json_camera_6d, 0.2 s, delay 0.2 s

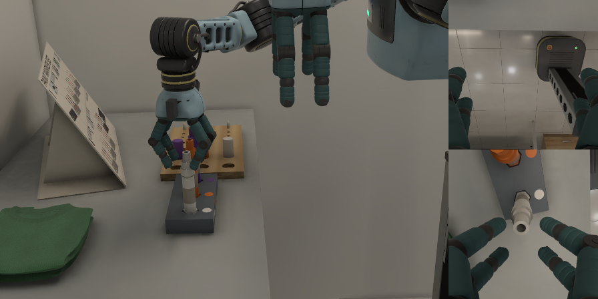R -73 15 1092, 4 93 36, 97 6 -25, 33, tips 18 -25 131, 19 25 131, -19 25 131, -19 -24 131. L 87 -83 703, 4 93 37, 2 -37 93, 112, tips 19 66 131, 19 -66 131, -19 -66 131, -19 66 131. Base. Camera 560, -4 -93 -37
{"right": {"position": [-0.073, 0.015, 1.092], "rotation": [0.258, -0.362, 0.896, 0.965, 0.059, -0.254], "gripper": 0.033, "thumb": [0.018, -0.025, 0.131], "index": [0.019, 0.025, 0.131], "middle": [-0.019, 0.025, 0.131], "ring": [-0.019, -0.024, 0.131]}, "left": {"position": [0.087, -0.083, 0.703], "rotation": [-0.999, 0.035, 0.030, 0.015, -0.367, 0.930], "gripper": 0.112, "thumb": [0.019, 0.066, 0.131], "index": [0.019, -0.066, 0.131], "middle": [-0.019, -0.066, 0.131], "ring": [-0.019, 0.066, 0.131]}, "base": [0.000, 0.000, 0.000]}

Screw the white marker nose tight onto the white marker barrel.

{"right": {"position": [-0.056, 0.012, 1.097], "rotation": [-0.714, -0.229, 0.662, 0.699, -0.289, 0.654], "gripper": 0.033, "thumb": [0.018, -0.025, 0.131], "index": [0.019, 0.025, 0.131], "middle": [-0.019, 0.024, 0.131], "ring": [-0.019, -0.024, 0.130]}, "left": {"position": [0.087, -0.083, 0.703], "rotation": [-0.999, 0.035, 0.030, 0.015, -0.366, 0.930], "gripper": 0.112, "thumb": [0.019, 0.066, 0.131], "index": [0.019, -0.066, 0.131], "middle": [-0.019, -0.066, 0.131], "ring": [-0.019, 0.066, 0.131]}, "base": [0.000, 0.000, 0.000]}
